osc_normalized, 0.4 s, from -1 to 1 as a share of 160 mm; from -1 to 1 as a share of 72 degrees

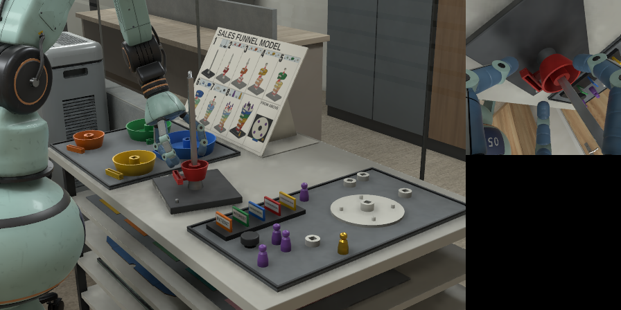R 353 80 861, 9 -47 -88, 25 -84 48, 73, tips 0 -41 147, 40 23 146, -40 23 146. Base. Camera -327 -1188 1389, 51 79 -34, 83 -55 -3

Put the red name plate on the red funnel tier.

[0.355, 0.173, 0.134, 0.044, 0.087, 0.152, 0.01, 0.000, 0.000, 0.000, 0.000, 0.000, 0.000, 0.000, 0.000, 0.000, 0.000, 0.000, 0.000]
